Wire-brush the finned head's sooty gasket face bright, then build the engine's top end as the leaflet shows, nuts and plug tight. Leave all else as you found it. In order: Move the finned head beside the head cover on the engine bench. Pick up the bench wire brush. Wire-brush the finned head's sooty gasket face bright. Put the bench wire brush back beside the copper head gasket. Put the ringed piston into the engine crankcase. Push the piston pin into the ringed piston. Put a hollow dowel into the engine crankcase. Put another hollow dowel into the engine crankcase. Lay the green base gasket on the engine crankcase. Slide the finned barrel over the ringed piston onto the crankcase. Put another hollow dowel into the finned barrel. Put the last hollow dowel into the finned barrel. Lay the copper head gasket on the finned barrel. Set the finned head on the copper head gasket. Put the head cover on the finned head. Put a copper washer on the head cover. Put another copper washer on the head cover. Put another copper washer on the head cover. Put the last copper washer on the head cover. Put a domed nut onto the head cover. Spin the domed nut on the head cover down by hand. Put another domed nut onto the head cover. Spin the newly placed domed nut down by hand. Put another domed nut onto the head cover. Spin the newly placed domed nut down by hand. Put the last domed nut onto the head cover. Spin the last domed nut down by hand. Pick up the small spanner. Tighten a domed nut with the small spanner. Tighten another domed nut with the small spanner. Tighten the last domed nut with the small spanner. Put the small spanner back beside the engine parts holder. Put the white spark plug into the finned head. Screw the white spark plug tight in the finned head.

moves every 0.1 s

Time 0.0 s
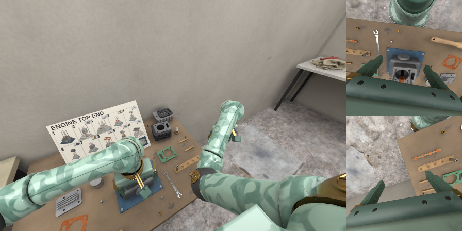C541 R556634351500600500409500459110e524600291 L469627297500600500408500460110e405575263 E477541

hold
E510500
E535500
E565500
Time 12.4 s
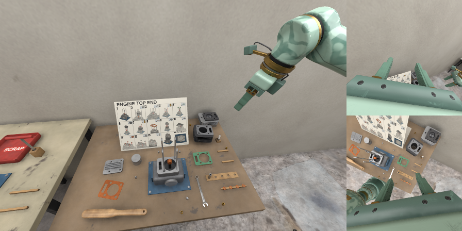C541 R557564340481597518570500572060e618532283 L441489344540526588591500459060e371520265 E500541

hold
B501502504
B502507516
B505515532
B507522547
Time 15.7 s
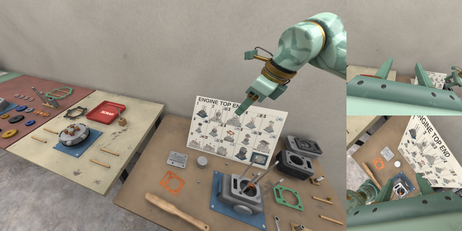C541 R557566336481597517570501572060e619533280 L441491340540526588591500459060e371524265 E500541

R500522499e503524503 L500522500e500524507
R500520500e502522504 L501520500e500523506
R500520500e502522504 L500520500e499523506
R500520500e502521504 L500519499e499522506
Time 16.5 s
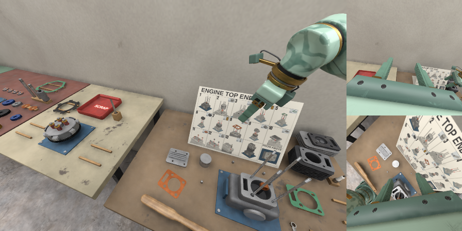C541 R557566328481597517570501571060e621534276 L441491333540527588591500459060e371526263 E500541

R500516499e502518504 L501516499e499518506
R500518499e503521504 L500518499e499521506
R500520500e503522504 L500519499e499522507
R500519500e503521504 L500519499e499521507
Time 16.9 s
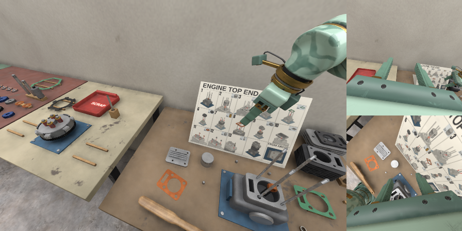C541 R557566325481597517570501572060e622536275 L441491329540527588591500459060e370528263 E500541

R500517498e503521504 L500516498e500520507
R500514498e503519504 L500514497e500519508
R500509499501500500500e502515504 L501509497501500500500e501515509
R500503499e501508503 L501503497e501508506
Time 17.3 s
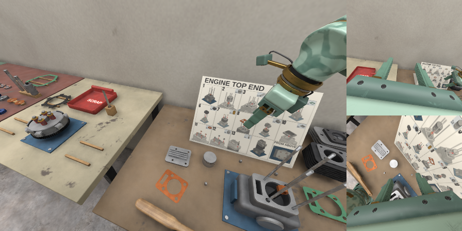C541 R557564320481597518570500571060e623534272 L441489324540526588591500459060e371526261 E500541

L500499498
hold
R500500499
hold
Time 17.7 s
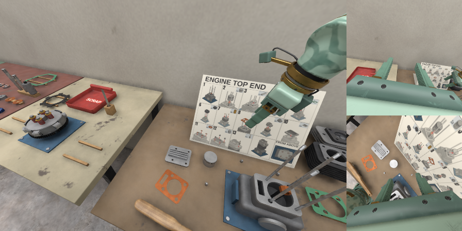C541 R557562319481597518570500571060e624533271 L441487323540526588591500459060e371525262 E500541

R502500500
R514498500500504500500
R529496500500509499519
R548501501501514499500
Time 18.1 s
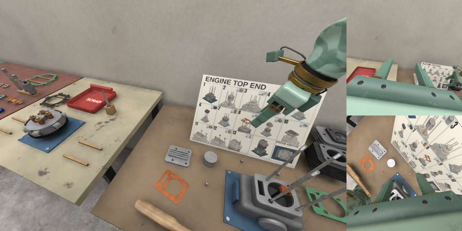C541 R563562320483597519574500567077e626533268 L441487323540526588591500459060e371525261 E500541

R561510502501516499519
R567516502501517499500
R568517503501517499514
R567516503502515499500
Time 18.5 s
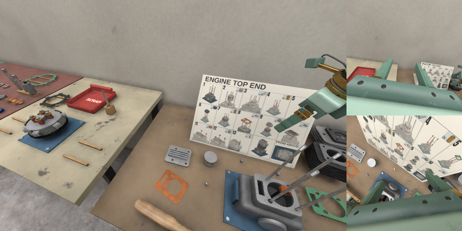C541 R589567321489596524588498548110e634536251 L441487323540526588591500459060e371525261 E500541

R567516503502514499500
R567516504502514499500
R567516504502513499500
R567516505502512499500
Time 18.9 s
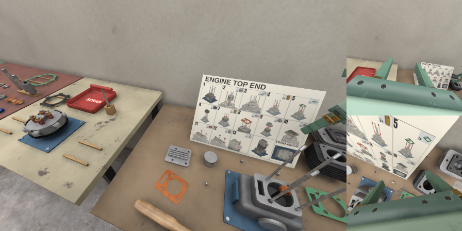C541 R617574323495596528596497529110e637537239 L441487323540526588591500459060e371525261 E500541

R568516506502513499500
R567517508503514499500
R567518509503515499500
R565520512504517500500
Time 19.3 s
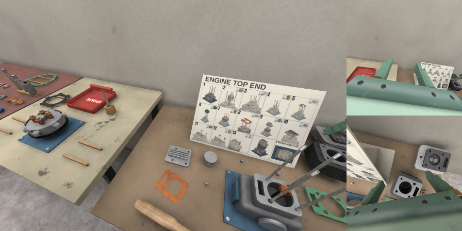C541 R642580325500595531599495512110e637537237 L441487323540526588591500459060e371525261 E500541

R563521514505518500500
R556521514505518500500
R547519514505518501500e495505523
R535516513505515501500
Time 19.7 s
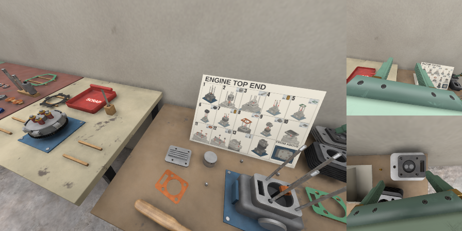C541 R669590331508593536599498484110e636540245 L441487323540526588591500459060e371525261 E500541

R526513512505512500500
R517510509503510500500
R511507507502507500500
R506504505502504500500
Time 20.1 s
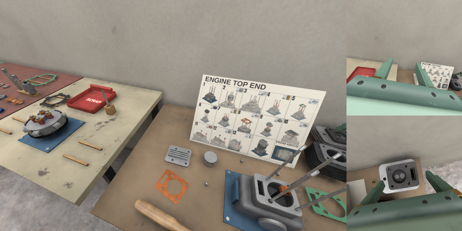C541 R678595335513591539595499469110e634542252 L441488323540526588591500459060e371525261 E500541

R504502503502503500500
R501501502
hold
R500500500
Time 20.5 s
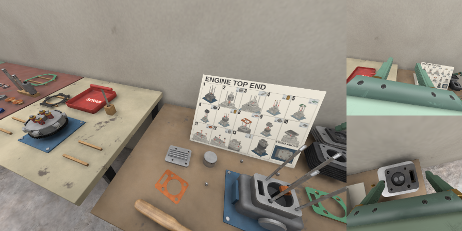C541 R679596336514591540594500467110e633542253 L441488323540526588591500459060e371525261 E500541

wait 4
R500500500
R499502501
R498504501
R498504501
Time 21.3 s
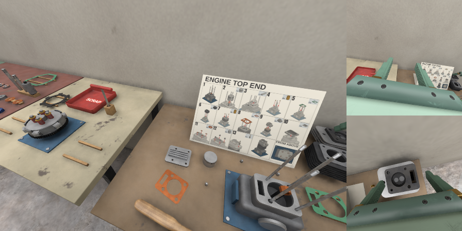C541 R679597336514591540594500467110e633543253 L441488323540526588591500459060e371525261 E500541

R498504501
R498504502
R498504502
R498503501
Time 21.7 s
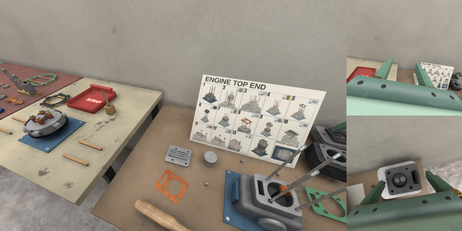C541 R678599337514591540594500467110e633544254 L441488323540526588591500459060e371525261 E500541

R498503501
R498504501
R498504501
R498504502
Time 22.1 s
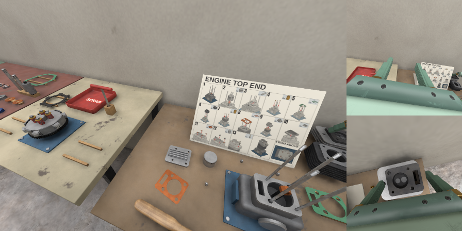C541 R677600338514591540594500467110e633544254 L441488323540526588591500459060e371525261 E500541

R498504501
R499504500
R500504500
R500504500
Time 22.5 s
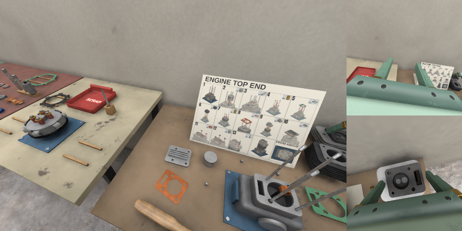C541 R677602338514591540594500467110e632545254 L441488323540526588591500459060e371525261 E500541

R499504500
R499503499
R500502499
R501502500
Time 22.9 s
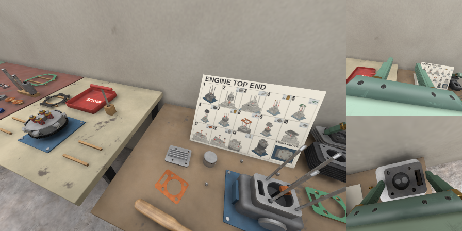C541 R676604338514591540594500467110e632545254 L441488323540526588591500459060e371525261 E500541

R500502500
R500502500
R500503499
R500500500500500500500
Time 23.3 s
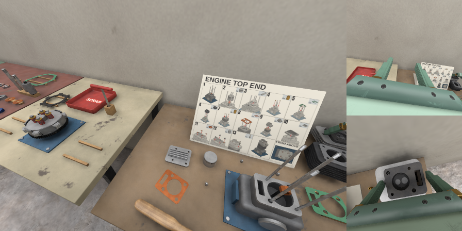C541 R677604339514590540594500467110e632546255 L441488323540526588591500459060e371525262 E500541

hold
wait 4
R500500499
R500499499499500500500
R500499499499500500475
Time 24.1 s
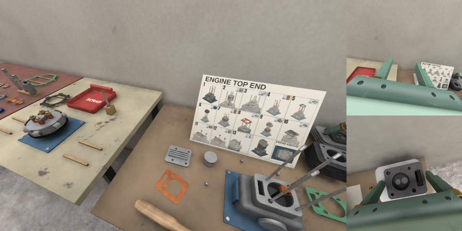C541 R676604338514591540594500467110e632546255 L441488323540526588591500459060e371525261 E500541

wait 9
R500498499
hold
hold
hold
R500495499
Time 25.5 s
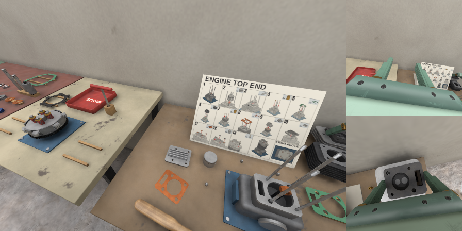C541 R676604338514591539594500467100e632546255 L441488323540526588591500459060e371525261 E500541

R500492498
R499488497
R498483497
R498483497
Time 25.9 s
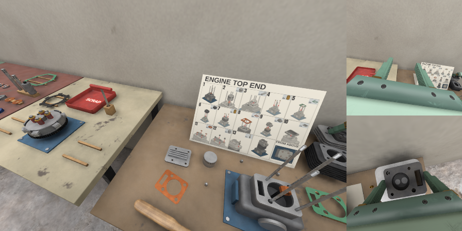C541 R676601337514591538594500467100e632544254 L441487323540526588591500459060e371525261 E500541

R498482496
R498485497
R499488498
R498492498
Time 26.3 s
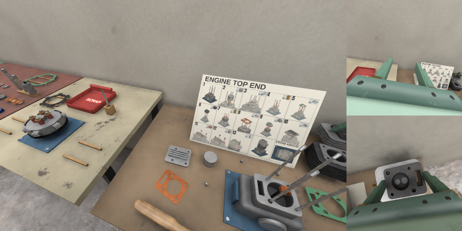C541 R676598337514591539594500467100e633543252 L441487323540526588591500459060e370525261 E500541

R499492499
hold
R499494499
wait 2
R499494498
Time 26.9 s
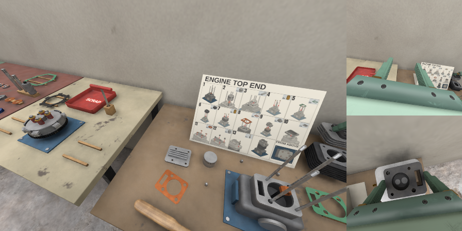C541 R676597337514591539594500467100e633543252 L441488323540526588591500459060e370525261 E500541

hold
hold
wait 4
R498494498
hold
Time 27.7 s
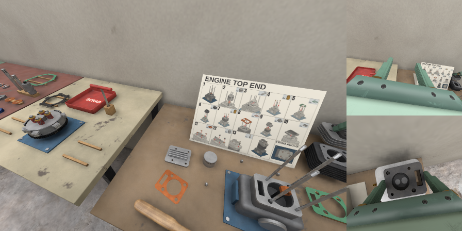C541 R676597336514591539594500467100e633543252 L441488323540526588591500459060e370525261 E500541

hold
hold
R499488499
R498480498501500500500
R496469495500498498500
